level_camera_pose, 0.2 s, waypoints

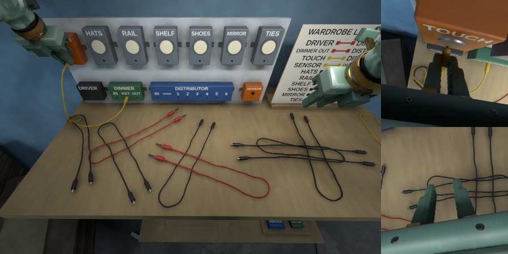R 313 261 350, -1 86 51, 100 1 0, 26. L -411 247 557, 0 87 49, 100 1 -1, 10. Base. Head 0 45. Camera 469, 0 71 71, 100 0 0
R578565338499586551600501500026 L397562389500587549600501499010 B500500500 E500500

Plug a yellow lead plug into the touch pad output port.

L398562392500587550600501500000
